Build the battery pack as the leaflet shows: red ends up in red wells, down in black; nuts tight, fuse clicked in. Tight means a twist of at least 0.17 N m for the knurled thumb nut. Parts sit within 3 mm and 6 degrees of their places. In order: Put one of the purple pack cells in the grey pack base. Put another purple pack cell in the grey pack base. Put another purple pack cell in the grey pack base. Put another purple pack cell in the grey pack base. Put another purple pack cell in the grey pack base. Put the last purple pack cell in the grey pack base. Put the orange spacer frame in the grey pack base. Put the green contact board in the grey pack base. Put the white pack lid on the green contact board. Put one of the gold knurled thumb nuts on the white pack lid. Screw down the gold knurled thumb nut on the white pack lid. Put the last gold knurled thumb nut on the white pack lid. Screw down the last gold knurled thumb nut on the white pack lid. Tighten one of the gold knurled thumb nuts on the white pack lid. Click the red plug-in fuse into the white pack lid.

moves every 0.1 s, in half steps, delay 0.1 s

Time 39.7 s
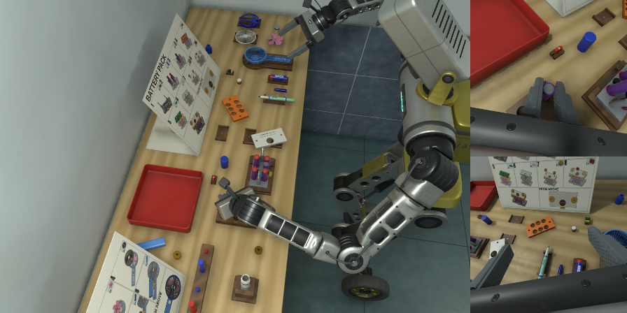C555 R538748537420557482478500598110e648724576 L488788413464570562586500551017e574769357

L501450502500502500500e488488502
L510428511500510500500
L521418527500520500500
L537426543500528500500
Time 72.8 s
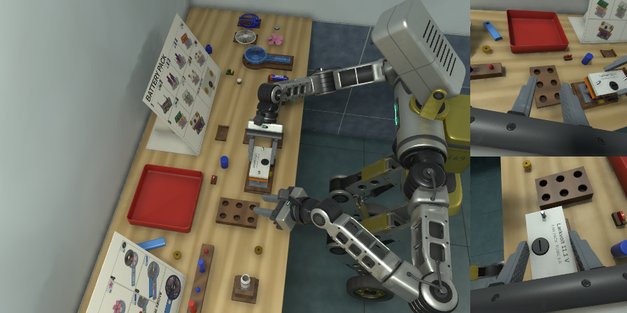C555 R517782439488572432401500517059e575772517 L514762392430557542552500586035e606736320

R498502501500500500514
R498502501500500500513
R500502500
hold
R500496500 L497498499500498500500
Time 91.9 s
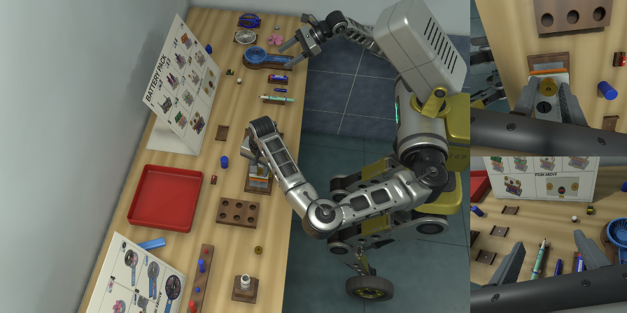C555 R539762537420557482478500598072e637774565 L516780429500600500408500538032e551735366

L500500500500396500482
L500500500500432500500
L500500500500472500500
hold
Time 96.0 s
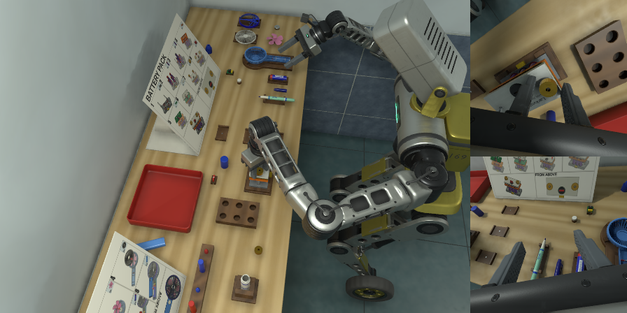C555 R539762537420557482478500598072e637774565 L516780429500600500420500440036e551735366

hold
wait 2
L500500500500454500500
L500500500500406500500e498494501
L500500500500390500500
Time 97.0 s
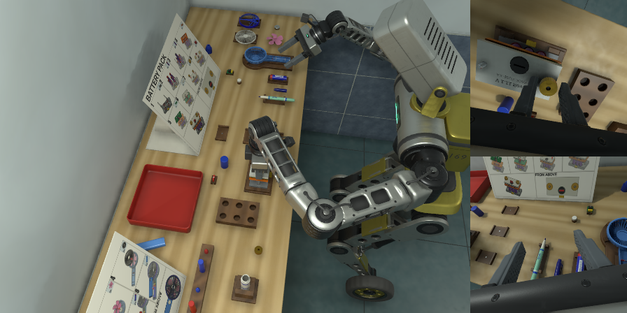C555 R539762537420557482478500598072e637774565 L516780429500600500503500400032e551735366

L500500500500388500500
L500500500500390500500
L500500500500390500500e499496498
L500500500500388500500
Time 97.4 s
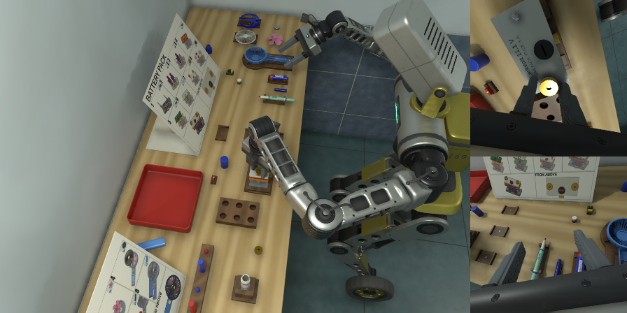C555 R539762538420557482478500598072e637774565 L516780429500600500576500436032e551735366

L500500500500388500500
L500500500500390500500
L500500500500390500500
L500500500500388500500
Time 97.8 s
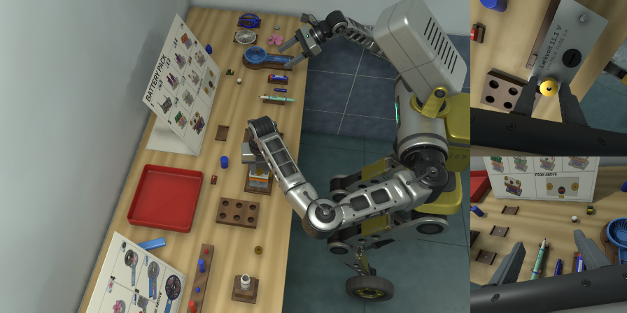C555 R539762537420557482478500598072e637774565 L516780429500600500599500513032e551735366

L500500500500388500500
L500500500500388500500
Re501500502 L500500500498388501500e500494500
L502502499498390501500
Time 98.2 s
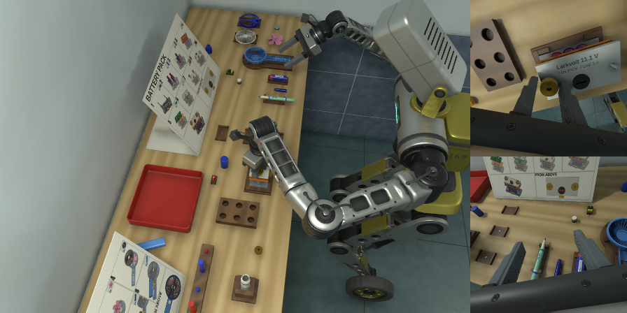C555 R539762538420557482478500598072e637774565 L516780429500600500556500583032e551735366

L500500500500390500500
L500500500500388500500
L500500500500388500500
L500500500500390500500
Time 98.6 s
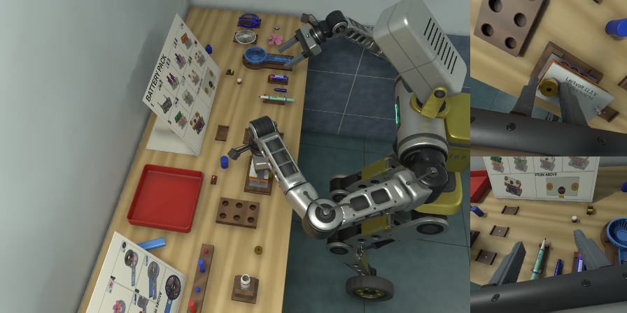C555 R539762537420557482478500598072e637774566 L516780429500600500487500599032e551735366

L500500500500390500500
L500500500500388500500
L500500500500388500500
L500500500500388500500e499494498
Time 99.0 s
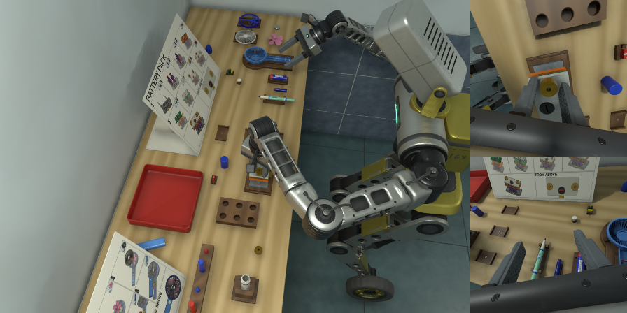C555 R539762538420557482478500598072e637774566 L516780429500600500418500557032e551735366

L500500500499396498482
L500500500499432498500
L500500500500472500500
hold
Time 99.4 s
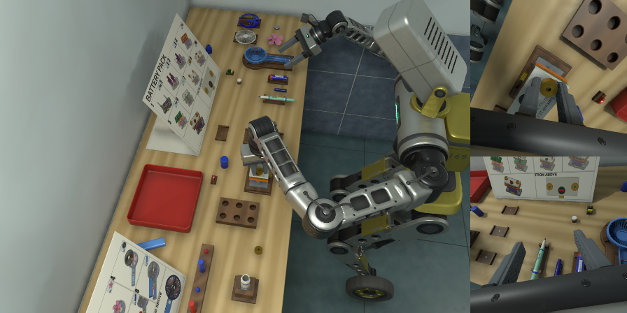C555 R539762538420557482478500598072e637774565 L516780429500600500402500479024e551734366

hold
L500500500500500500500
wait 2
L500500500500546500500
L500500500500594500500
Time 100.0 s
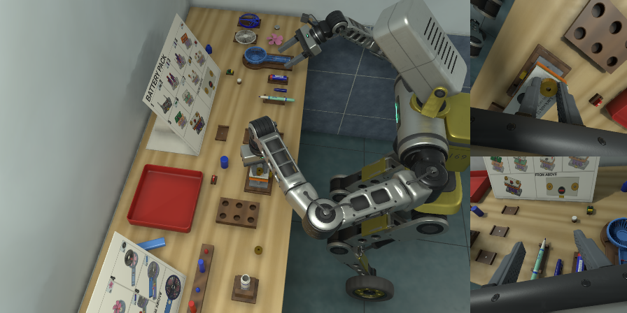C555 R539762538420557482478500598072e637774565 L516780429500600500403500477024e551735366

L500500500500610500500
L500500500500610500500
L500500500500612500500
L500500500500612500500
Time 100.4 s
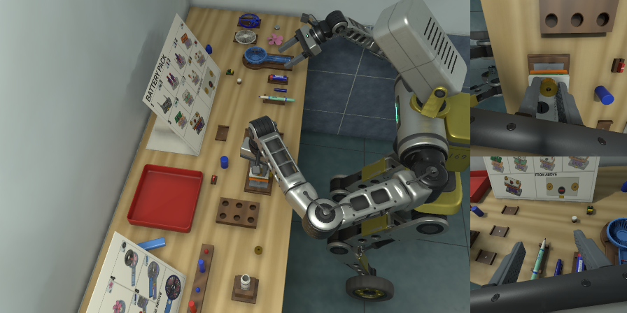C555 R539762538420557482478500598072e637774565 L516780429500600500413500549024e551735366

L500500500500612500500
L500500500500612500500
L502500499500610500500
L502500499500610500500
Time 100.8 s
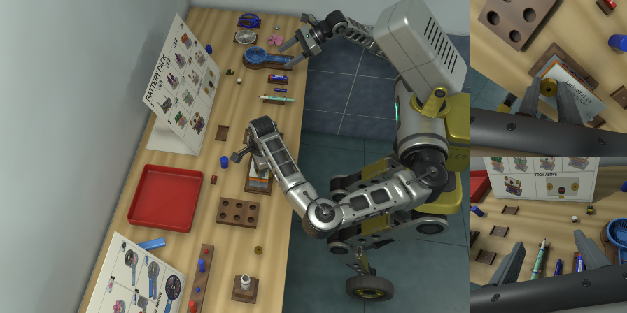C555 R539762538420557482478500598072e637774565 L516780429500600499479500598024e551735367

L500500500500612500500
L500500500499612498500
L499500498500612500500
L501500497502612499500
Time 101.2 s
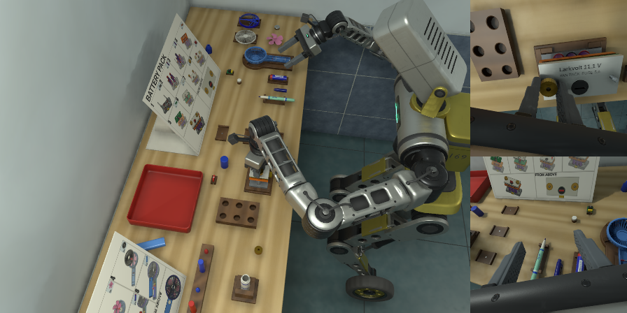C555 R539762538420557482478500598072e637774565 L516780429500600499558501581024e551735367

L499500498500610500500
L500500500500610500500
L499500498500612500500
L499500498500612500500
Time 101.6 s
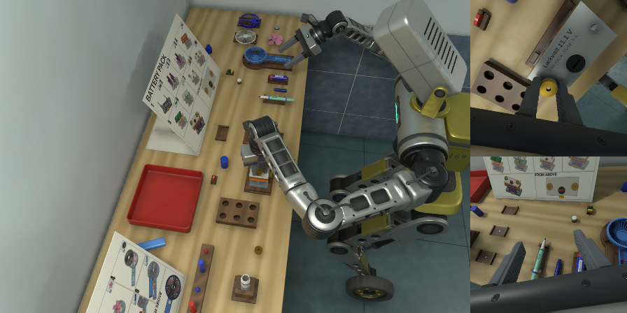C555 R539762538420557482478500598072e637774565 L516780429499600500599501512024e551735366

L499500498500610500500
L499500498500610500500
L499500498500612500500
L499500498500612500500
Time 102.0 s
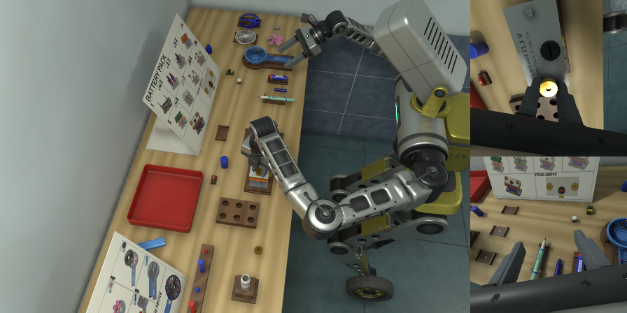C555 R539762538420557482478500598072e637774565 L516780429500600500575501434024e551735366

L499500498500612500500
L497500499500610500500
L497500499500610500500
L500500500500612500500
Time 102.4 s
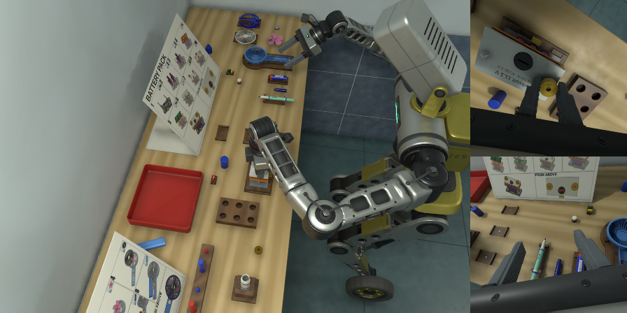C555 R539762538420557482478500598072e637774565 L516780429500600501501501400024e551735366

L500500500500612500500
L500500500500604500514
L500500500500568500508
L500500500500528500500
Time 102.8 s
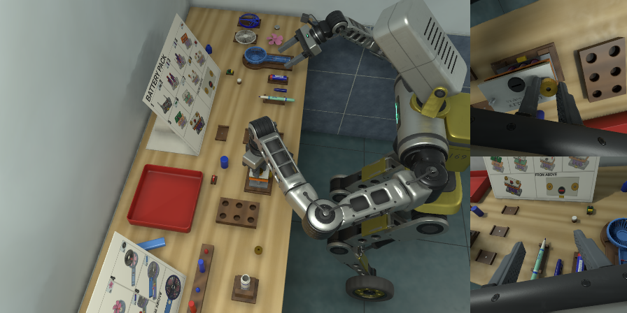C555 R539762537420557482478500598072e637774565 L516780429500600500435500424024e551735366

L500500500500508500500
Le499494498
hold
hold
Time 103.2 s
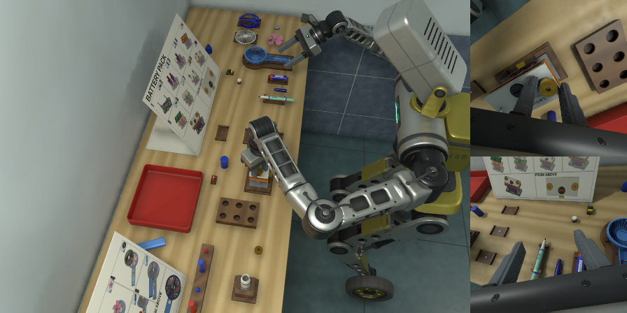C555 R539762537420557482478500598072e637774566 L516780429500600500419500441032e551735366

hold
hold
L500500500500454500500
L500500500500406500500
L500500500500390500500
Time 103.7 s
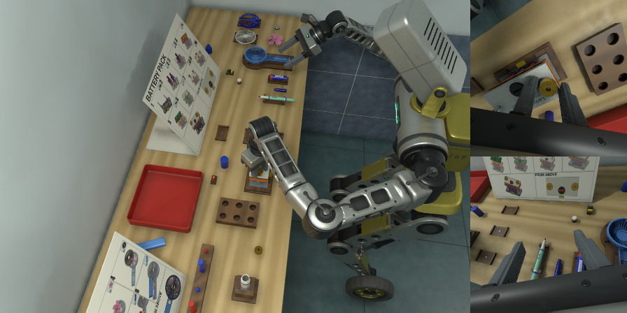C555 R539762538420557482478500598072e637774566 L516780429500600500428500430032e551735366

L500500500500390500500
L500500500500388500500
L500500500500388500500
L500500500500388500500
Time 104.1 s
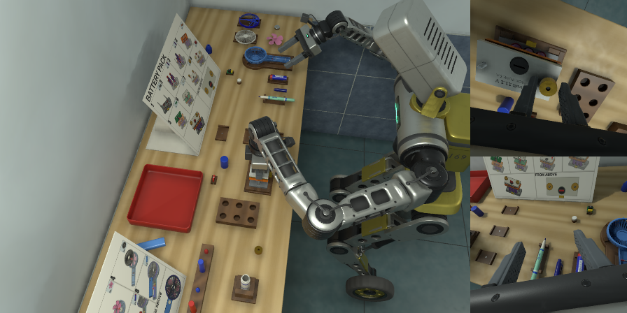C555 R539762538420557482478500598072e637774566 L516780429500600500493500400032e551735366

L500502500500388500500e498496501
L500502500500390500500
L500500500500390500500
L500498500500388500500
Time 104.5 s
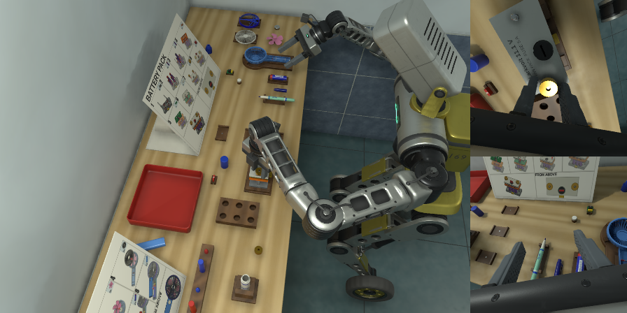C555 R539762538420557482478500598072e637774566 L516780429500600500576500435032e551735366

L500500500500388500500
L500500500500388500500
L500500500500388500500
L500500500500390500500
